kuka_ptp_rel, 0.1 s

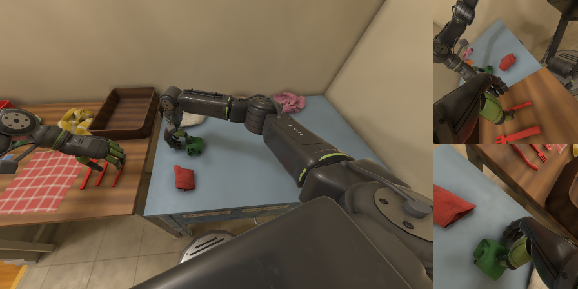R joints 74 13 -81 66 77 -81 -22, 522 -47 854, -14 -46 -88, 24 84 -48, 45, tips 15 17 124, 21 77 125, 4 76 125, -12 77 122, -28 78 110. L joints 76 53 -77 89 116 -79 -71, 456 213 933, -1 1 -100, 22 97 0, 44, tips 15 -17 124, 21 -76 126, 4 -76 125, -13 -77 122, -28 -79 109. Torso joints 413. Base. Head -22 52. Camera 94 -26 1374, 57 -23 -79, -37 -93 0

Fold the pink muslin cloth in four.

R: PTP_REL {A1 -0.44, A2 0.80, A3 0.64, A4 0.90, A5 0.16, A6 1.00, A7 -0.18}
R: GRIP(44.6)
L: GRIP(44.3)
